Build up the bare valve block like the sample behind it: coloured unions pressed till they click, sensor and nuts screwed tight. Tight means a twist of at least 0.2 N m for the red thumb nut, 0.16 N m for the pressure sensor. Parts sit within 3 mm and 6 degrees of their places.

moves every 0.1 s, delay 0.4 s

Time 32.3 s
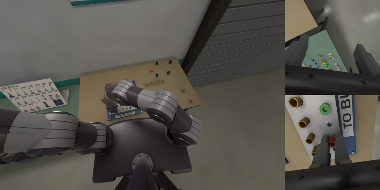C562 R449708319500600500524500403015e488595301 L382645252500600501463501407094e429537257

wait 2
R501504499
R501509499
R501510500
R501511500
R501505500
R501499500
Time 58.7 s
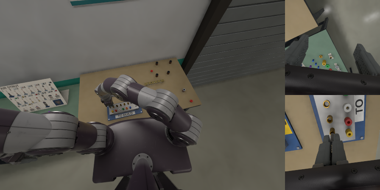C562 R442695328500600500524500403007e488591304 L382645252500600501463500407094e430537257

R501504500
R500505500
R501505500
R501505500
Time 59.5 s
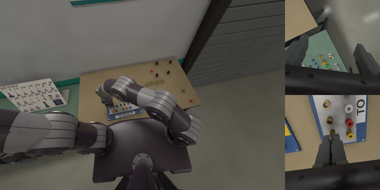C562 R443699328500600500524500403007e487593304 L382645252500600501463501407094e430537256

R501505500
R501504500
hold
hold
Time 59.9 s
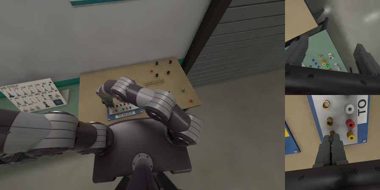C562 R442701328500600500524500403007e487595304 L382645252500600501463500407094e430537256

R501499499500500500517
hold
hold
hold
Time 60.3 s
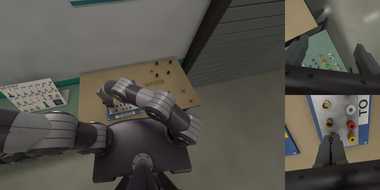C562 R442702328500600500524500403007e487597304 L382645252500600501463500407094e430537256

R501499500
R501493500
R502484500
R511472503
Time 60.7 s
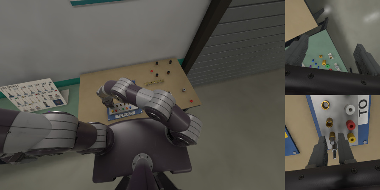C562 R442702328500600500524500403024e487597304 L382645252500600501463500407094e430537256

R523464507
R540474512
R555492516
R562503518
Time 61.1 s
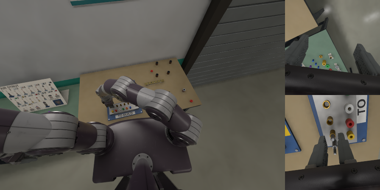C562 R443698328500600500524500403024e487594304 L382645252500600501463500407094e430537256

R561508518
R562510518
R562510519
R562510518e533501516 Le499500500
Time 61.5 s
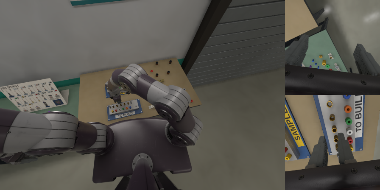C562 R462690334499600500524500403024e497580307 L382645252500600501463501407094e430537257

R563510518
R562510519
R561511518
R559512517
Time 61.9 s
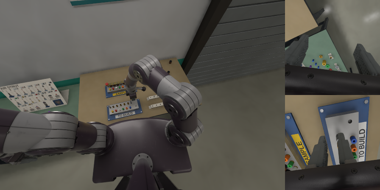C562 R488694343499600499524500403024e510577315 L382645252500600501463501407094e429537256

R554514516
R542519513
R530524508
R516523504
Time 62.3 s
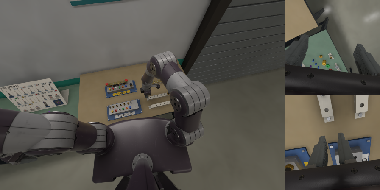C562 R515699351499600499524500403024e526579322 L382645252500600501463501407094e429537256

R506518501
R502510499
R501503499501501500500
hold
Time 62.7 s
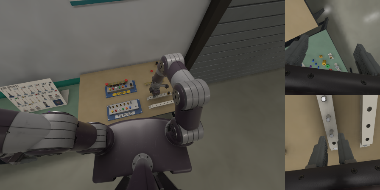C562 R530708356500600499524499403024e537585329 L381645252500600501463501407094e428537256

hold
R501500500500500500476
hold
hold
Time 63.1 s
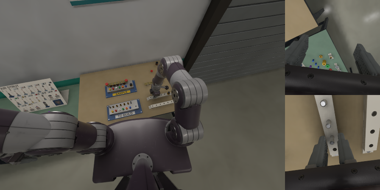C562 R531712356500600500523500403024e537590331 L382645252500600500463500407094e429537256

hold
R501495499
R501485499
R493475497
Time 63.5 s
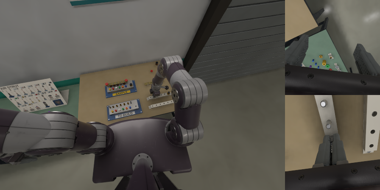C562 R531712356500600500523500403007e537590331 L381645252500600500463500407094e429537256

R477468492
R462468487
R450474483
R444480482
